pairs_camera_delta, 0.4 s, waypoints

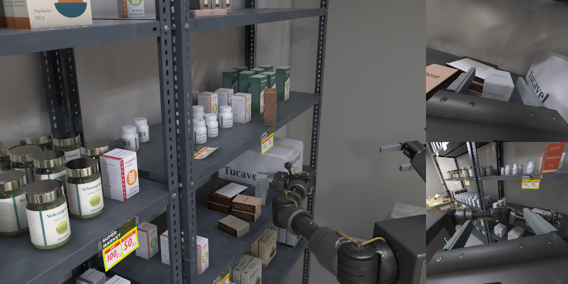R 606 55 1405, -98 13 -13, -18 -46 87, 110. L 193 160 1794, -94 -6 33, 34 -31 89, 90. Camera 838, -1 -95 -32

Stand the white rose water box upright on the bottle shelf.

R: position x=+0 y=+0 z=+0 | L: position x=+0 y=+0 z=-1 rotation rx=-0.4 ry=+0.0 rz=-0.2 grip=-40
